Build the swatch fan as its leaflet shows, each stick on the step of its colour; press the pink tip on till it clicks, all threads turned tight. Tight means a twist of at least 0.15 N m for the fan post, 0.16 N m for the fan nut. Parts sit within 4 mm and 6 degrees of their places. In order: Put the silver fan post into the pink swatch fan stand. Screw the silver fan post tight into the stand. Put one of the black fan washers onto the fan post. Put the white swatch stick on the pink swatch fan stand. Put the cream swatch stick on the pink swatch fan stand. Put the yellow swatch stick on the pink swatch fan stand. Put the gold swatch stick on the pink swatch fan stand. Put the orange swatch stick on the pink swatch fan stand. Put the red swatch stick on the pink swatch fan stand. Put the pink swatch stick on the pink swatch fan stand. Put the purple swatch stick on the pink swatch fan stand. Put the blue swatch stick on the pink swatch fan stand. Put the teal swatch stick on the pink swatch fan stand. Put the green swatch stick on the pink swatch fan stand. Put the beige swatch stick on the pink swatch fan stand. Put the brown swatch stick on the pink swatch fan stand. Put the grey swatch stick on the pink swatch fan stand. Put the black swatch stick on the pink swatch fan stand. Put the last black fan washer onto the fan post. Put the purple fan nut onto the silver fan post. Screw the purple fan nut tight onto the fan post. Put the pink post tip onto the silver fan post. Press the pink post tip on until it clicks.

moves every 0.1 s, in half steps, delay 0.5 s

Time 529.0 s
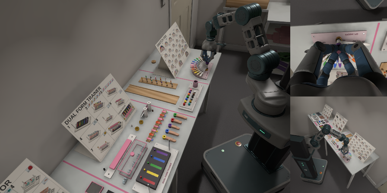C543 R601711562500600500404500473009t500486657i515500658m500514657r486500657e627610505

R500510500m498492496
Rm498492496
R502512499m498492496
Rm498492496
R500500500m498492496
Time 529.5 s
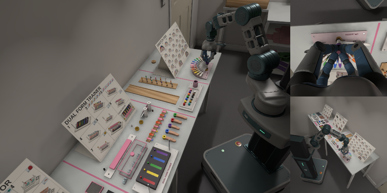C543 R601712562500600500404500473009t500486657i515500658m500514657r486500657e627610506

Rm498492497
Rm498492497r508500496
Rm498492497
Rm498492496
Rm498492496
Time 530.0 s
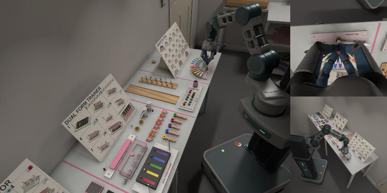C543 R601712562500600500404500473010t500486657i515500657m500515657r486500657e627610506

R500500500m498492496
Rm498492496
Rm498492496r509500496
Rm498492496
R500500500i494500498m498492496r508500496
Rm498492496
Rm498492496
